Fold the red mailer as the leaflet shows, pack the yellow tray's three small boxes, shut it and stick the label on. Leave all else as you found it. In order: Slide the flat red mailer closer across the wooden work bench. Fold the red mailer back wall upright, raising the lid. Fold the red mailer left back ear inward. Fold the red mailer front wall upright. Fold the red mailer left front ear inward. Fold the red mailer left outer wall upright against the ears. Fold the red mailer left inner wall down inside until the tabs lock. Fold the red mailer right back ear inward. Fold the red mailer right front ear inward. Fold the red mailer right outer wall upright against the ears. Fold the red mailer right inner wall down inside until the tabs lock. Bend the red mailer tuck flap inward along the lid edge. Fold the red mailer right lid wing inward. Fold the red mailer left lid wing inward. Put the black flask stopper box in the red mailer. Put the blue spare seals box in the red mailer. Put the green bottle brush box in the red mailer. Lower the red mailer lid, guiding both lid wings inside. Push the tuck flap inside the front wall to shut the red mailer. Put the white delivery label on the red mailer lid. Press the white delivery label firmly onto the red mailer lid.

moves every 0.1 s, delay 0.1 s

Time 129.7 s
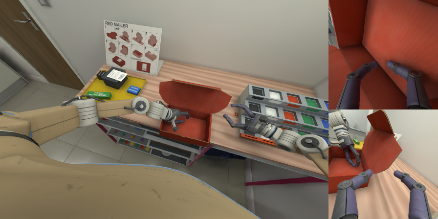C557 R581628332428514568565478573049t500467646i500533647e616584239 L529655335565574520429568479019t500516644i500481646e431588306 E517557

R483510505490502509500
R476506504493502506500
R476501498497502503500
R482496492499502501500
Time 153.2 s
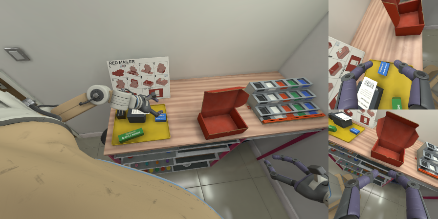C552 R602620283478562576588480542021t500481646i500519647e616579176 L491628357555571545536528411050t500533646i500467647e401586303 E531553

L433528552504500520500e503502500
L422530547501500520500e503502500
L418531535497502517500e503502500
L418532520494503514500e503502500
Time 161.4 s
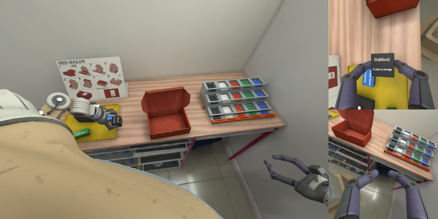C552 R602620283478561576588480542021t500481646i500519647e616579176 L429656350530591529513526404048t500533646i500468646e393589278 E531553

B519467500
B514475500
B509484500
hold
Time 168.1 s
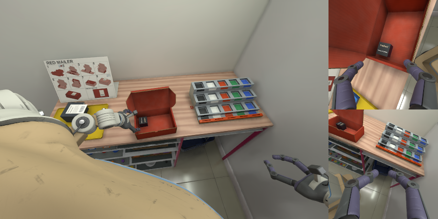C552 R602620284478561576588480542021t500481646i500519647e616579176 L456650346522583550551534421097t500557646i500444647e407599264 E531553

L456505508500482493500
L453507511500482493500
L452508511500482493500
L453508510500481493500
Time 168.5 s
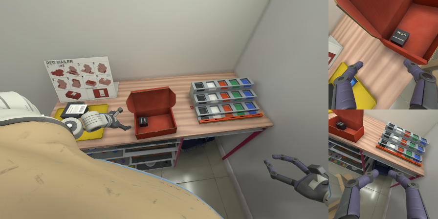C552 R602620284478562576588480542021t500481646i500519647e616579176 L441652349518582555571528435097t500557646i500443647e404596257 E531553

L453507510500481493500
L453507511500482493500
L453507512500482493500
L454508512500481493500
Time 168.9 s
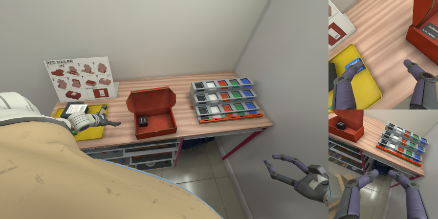C552 R602620284478562576588480542021t500481646i500519647e617579176 L418656354511580559589518459097t500557646i500443647e403595256 E531553

L455508513500481493500
L457508516500482493500
L460509519499482494500
L462510522499481494500e498501527
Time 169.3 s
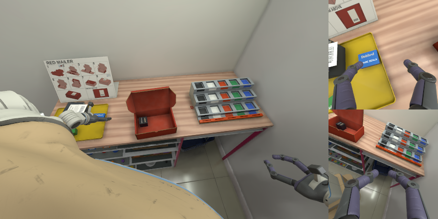C552 R602620284478562576588480542021t500481646i500519647e617579176 L402660360505579560598509481097t500557646i500443647e402596261 E531553

L465509521500483494500
L477505513500489496500
L492500504
hold
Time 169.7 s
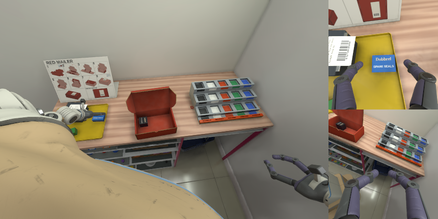C552 R602620284478562576588480542021t500481646i500519647e617579176 L388664367498580560600500503097t500557646i500443647e402596271 E531553

hold
hold
hold
hold
L500499499
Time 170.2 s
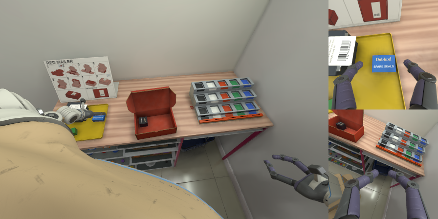C552 R602620284478562576588480542021t500481646i500519647e617579176 L388664368497580560600500504097t500557646i500443647e402596272 E531553

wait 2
L501511498
L501522497
L501524498
L500518499
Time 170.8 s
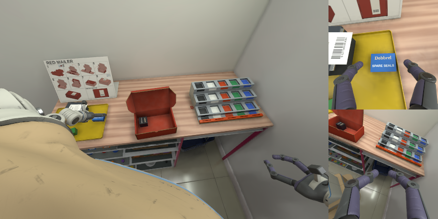C552 R602620284478562576588480542021t500481646i500519647e617579176 L389669367498580560600500504097t500557646i500443647e403597273 E531553

L500515498
L500512498
L500507499
hold
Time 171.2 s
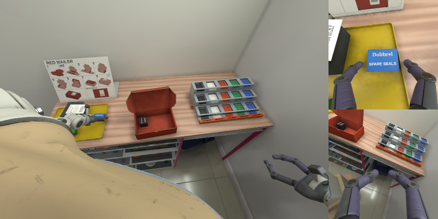C552 R602620284478562576588480542021t500481646i500519647e617579176 L389676367498580560600500504097t500557646i500443647e405598275 E531553

hold
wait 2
Lt500495500i500505500
L500499499
hold
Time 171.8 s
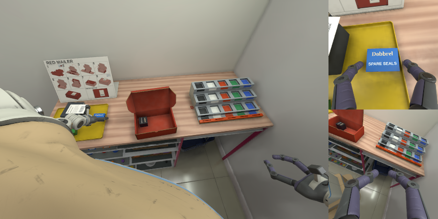C552 R602620284478562576588480542021t500481646i500519647e617579176 L389677367497580560600500504094t500555646i500445647e405598276 E531553

Lt500498500i500505500
Li500505500
Lt500498500i500505500
Lt500497500i500505500
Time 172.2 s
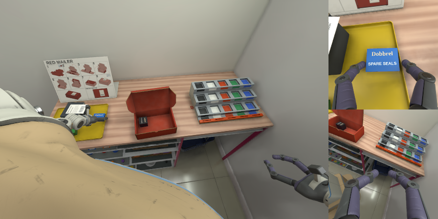C552 R602620284478562576588480542021t500481646i500519647e617579176 L389677367497580560600500504085t500553646i500451647e405598276 E531553

Lt500501500i500505500
Li500505500
Li500505500
Li500505500
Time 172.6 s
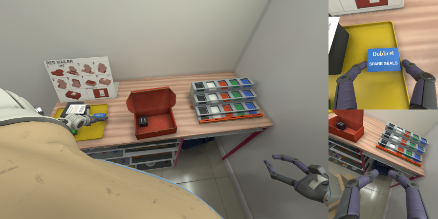C552 R602620284478562576588480542021t500481646i500519647e617579176 L389677367497580560600500504081t500553646i500456647e405598276 E531553

Li500505500
Li500501500
Lt500493500i500504500
Lt500489500i500509499
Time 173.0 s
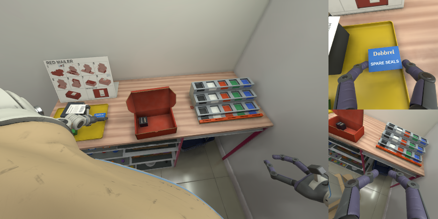C552 R602620284478562576588480542021t500481646i500519647e617579176 L389677367497580560600500504078t500553646i500459647e405598276 E531553

Lt500486500i500515498
Lt500488500i500515498
Lt500487499i500517497
Lt500487499
Li500516498
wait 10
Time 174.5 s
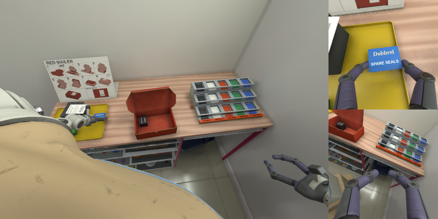C552 R602620284478562576588480542021t500481646i500519647e617579176 L389677367497580560600500504072t500550646i500461646e405598275 E531553

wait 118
Lt500491500i500510499
Lt500498500i500502500
L499498499t500502500i500498500
Lt500504500i500496500
Lt500506500i500491500
Lt500505500i500488500
Lt500501500i500491500
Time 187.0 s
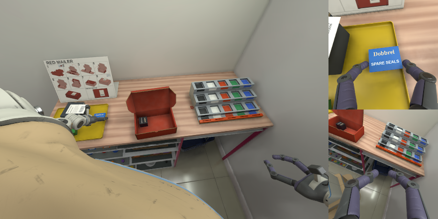C552 R602620284478562576588480542021t500481646i500519647e617579176 L389677367497580560600500504083t500556646i500456647e405598276 E531553

Lt500496500
Lt500495500i500499500
hold
L501497499500499500500
L502495500500497500500
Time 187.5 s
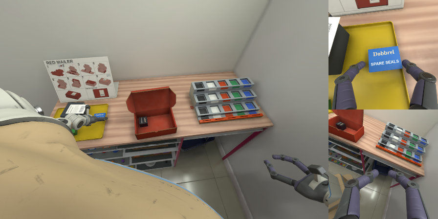C552 R602620284478562576588480542021t500481646i500519647e617579176 L389677367497580560600500504087t500553646i500449647e405598276 E531553

L501493500501495500500t500499500
L498493499501494500500
L495495498500496500500
L491497498500498500500
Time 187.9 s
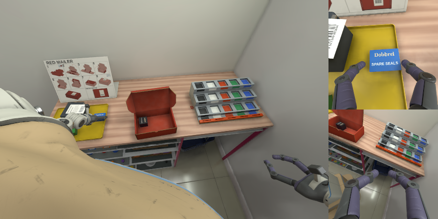C552 R602620284478562576588480542021t500481646i500519647e617579176 L388674367493580560599500511086t500552646i500449647e407599274 E531553

L489498498
L488499498
L489499498
L491501498
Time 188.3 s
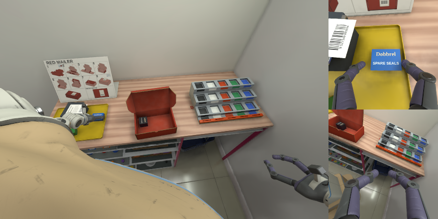C552 R602620284478562576588480542021t500481646i500519647e617579176 L384674367493580560599500512086t500552646i500449647e405598274 E531553

L495502499
L500505499
L503505499
L503503499
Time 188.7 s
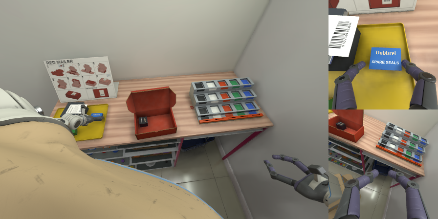C552 R602620284478562576588480542021t500481646i500519647e617579176 L383676367493580560599500512086t500552646i500449647e405598276 E531553

hold
hold
L499498501500502500500t500498500i500502500
L499498503500503500500t500495500i500505500
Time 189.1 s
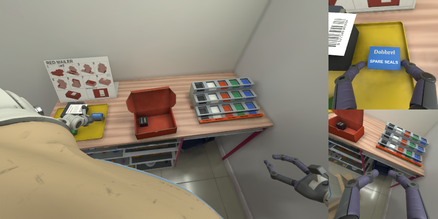C552 R602620284478562576588480542021t500481646i500519647e617579176 L383677367493580560599500512086t500552646i500449647e405598276 E531553

L500499502500503500500
L500499500i500505500
Lt500498500i500505500
Li500505500
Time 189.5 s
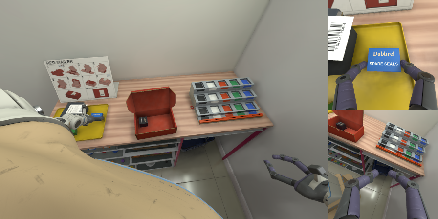C552 R602620284478562576588480542021t500481646i500519647e617579176 L383677368495580560600500508077t500547646i500454647e404597278 E531553

Lt500503500i500505500
Li500505500
Lt500498501
Lt500491500i500510499
Lt500486500i500515498
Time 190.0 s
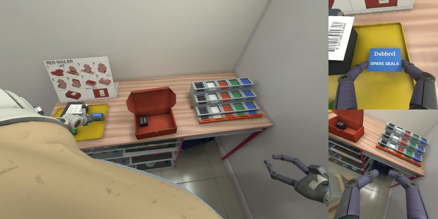C552 R602620284478562576588480542021t500481646i500519647e617579176 L383677368495580560600500508074t500549646i500459647e404597278 E531553

Lt500488499i500516498
Lt500488499i500517498
hold
Le490494500
Le481488501
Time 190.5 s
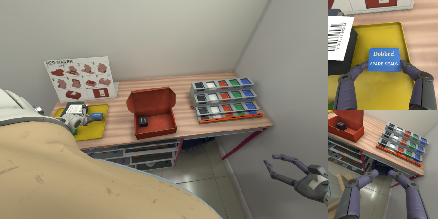C552 R602620284478562576588480542021t500481646i500519647e617579176 L383677368495580560600500508069t500545646i500460647e404597278 E531553

Le478484503
Le480483506
Le481482508
Le482483509
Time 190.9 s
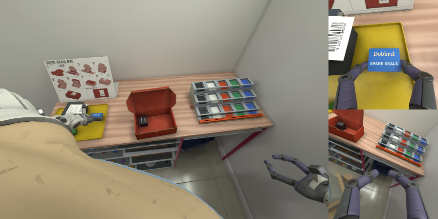C552 R602620284478562576588480542021t500481646i500519647e617579176 L383677368495580560600500508069t500545646i500460647e396591279 E531553

Le483482511
Le485482513
Le489485512
hold
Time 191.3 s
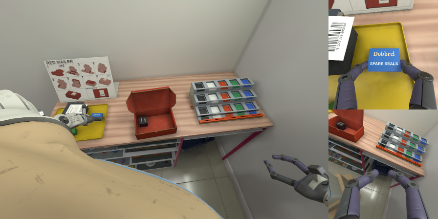C552 R602620284478562576588480542021t500481646i500519647e617579176 L383677368495580560600500508069t500545646i500460647e389584283 E531553

hold
hold
L505485496e493494490
L510472491499501500500e487490479
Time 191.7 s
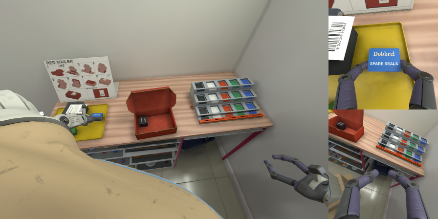C552 R602620284478562576588480542021t500481646i500519647e617579176 L383677368495580560600500508069t500545646i500460647e388582284 E531553

L520468481498502500500e490494466
L529471473498502500500e497501460
L535473468499503500500e505508456
L537477469499504500500e508508461
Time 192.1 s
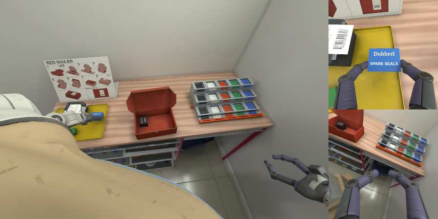C552 R602620284478562576588480542021t500481646i500519647e617579176 L390667362496581558600500507069t500545646i500460647e384579272 E531553

L542482476499504500500
L547487484499504500500
L550490490500503500500
L552492492501503500500
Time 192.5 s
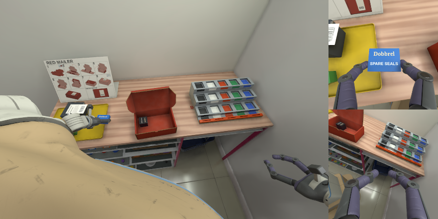C552 R602620284478562576588480542021t500481646i500519647e617579176 L409658351499582557600501501069t500545646i500460647e388583260 E531553

L553493493501503500500e517516498
L553494492501504499500e519517500
L552494492502503499500e522518500
L553493493502502499500e526521502
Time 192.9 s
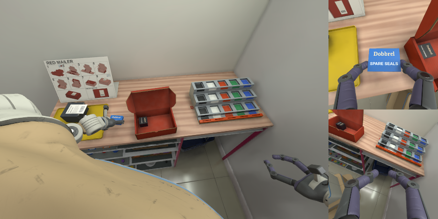C552 R602620284478562576588480542021t500481646i500519647e617579176 L431655348501582558600501496069t500545646i500460647e395590259 E531553

L553492494502502499500e529522508
L553493495e534523514
L551496500501501500500
L550499508
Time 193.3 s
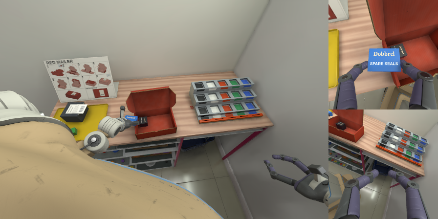C552 R602620284478562576588480542021t500481646i500519647e617579176 L451653346504580560600500494069t500545646i500460647e407599262 E531553

L547502517
L545503523500500500500
L544503525e544507530
L545504526
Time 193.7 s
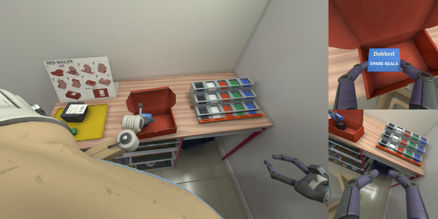C552 R602620284478562576588480542021t500481646i500519647e616579176 L474653352504580560600500493069t500545646i500460647e427607273 E531553

L542509524
L536515520
L522526512
L508536505
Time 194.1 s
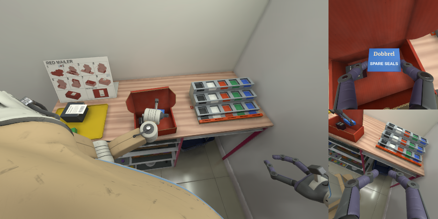C552 R602620283478562576588480542021t500481646i500519647e616579175 L492658363504580560600501493069t500545646i500460647e445607282 E531553

L500537500
L497530498e504499500
L497523498
L498516499
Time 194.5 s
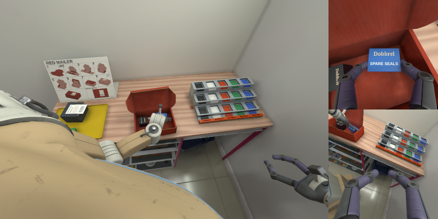C552 R602620283478562576588480542021t500481646i500519647e616579176 L495672364504580560600501493069t500545646i500460647e450607282 E531553

L498508499
L498502499
hold
hold
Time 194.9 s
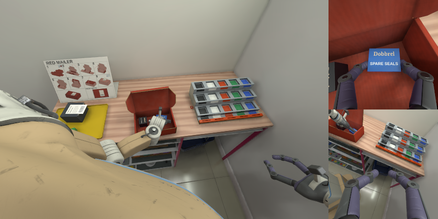C552 R602620283478561576588480542021t500481646i500519647e616579176 L495677364504580560600500493069t500545646i500460647e451606282 E531553

hold
hold
L498498500
L497498500
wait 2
